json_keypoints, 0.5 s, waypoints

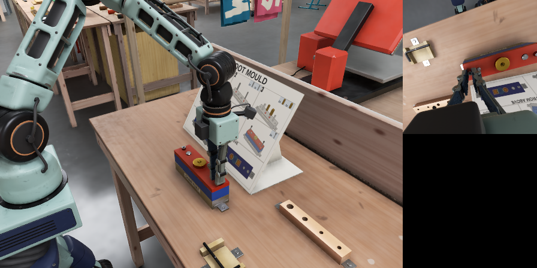R 434 -153 978, -1 0 -100, 2 100 0, 12. Base. Camera 82 -696 1506, 42 74 -53, 86 -52 -4
{"arm": {"points": [434.6, -152.8, 1097.9, 433.2, -169.1, 978.0, 433.9, -137.0, 977.9]}, "base": [0.0, 0.0, 0.000]}

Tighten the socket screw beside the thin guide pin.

{"arm": {"points": [434.5, -153.7, 1100.0, 447.7, -173.3, 980.0, 418.2, -136.7, 980.0]}, "base": [0.2, -0.1, 0.000]}
